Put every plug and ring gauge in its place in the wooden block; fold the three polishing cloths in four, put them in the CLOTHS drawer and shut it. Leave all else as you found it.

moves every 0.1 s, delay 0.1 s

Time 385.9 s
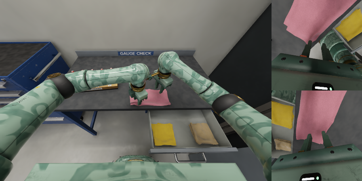C552 R538618341500600500445500583034e586579291 L504618319500600500555500417034e434563303 E500552

R494499511501485500500 L510499499500485500503
R493499511500485500503 L511499498500485500504
R493500510500485500500 L511500499500485500500
R492500509501485500500 L512500500500485500500
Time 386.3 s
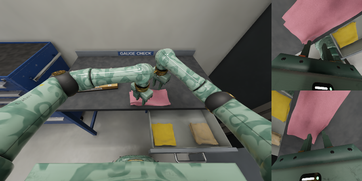C552 R536618346500600499429501570035e581578293 L508618319500600500571500430038e438562303 E500552

R492500508501485500500 L512500500500485500500
R492500508501485500500 L512500500500485500500e511501499
R491500506501485500500 L511500501501485499503
R491500505501485500500 L511500500501485499500
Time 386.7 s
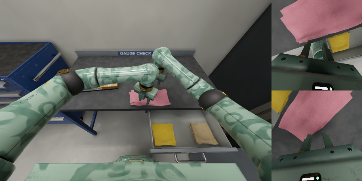C552 R532618350500600500414500551037e575578294 L513618319500600500586500449038e443561303 E500552

R492500504500486500500 L510501500500486500500
R493500503500486500503 L510501501500486500500
R492501503500485500500 L510501501500485500500
R492502502501485500500 L510502501500485500500
